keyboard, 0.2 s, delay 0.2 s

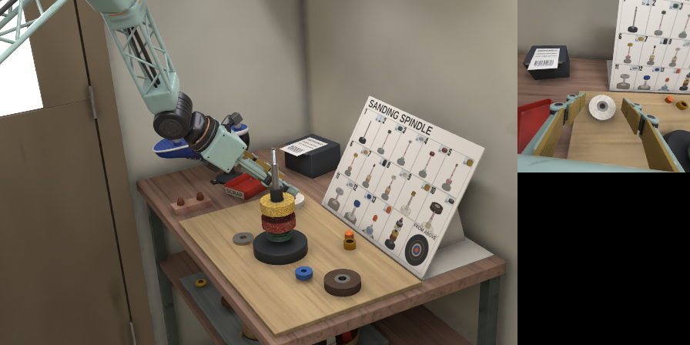R -2 782 1676, 70 67 23, 31 -1 -95, 92. Camera 858, -3 41 91, 100 8 0

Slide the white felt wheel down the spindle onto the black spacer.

> d3 f10 w1 x4
